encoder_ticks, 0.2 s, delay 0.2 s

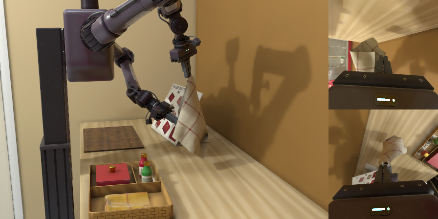R joints 126 43 -108 126 -68 13 53, 432 -94 402, 24 18 -95, -81 -50 -30, 2. L joints 54 51 -115 116 29 -20 47, 417 3 179, 60 -68 -42, 77 64 7, 2. Torso joints 850. Base. Camera 5 -1583 573, 21 96 -20, 98 -22 -1
3486,2535,815,3479,1279,2191,2652,2,2659,2625,735,3372,2373,1821,2584,2,850,0,0,2048

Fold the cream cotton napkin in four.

3481,2550,796,3483,1274,2214,2501,4,2795,2726,750,3465,2096,1800,2665,3,850,0,0,2048
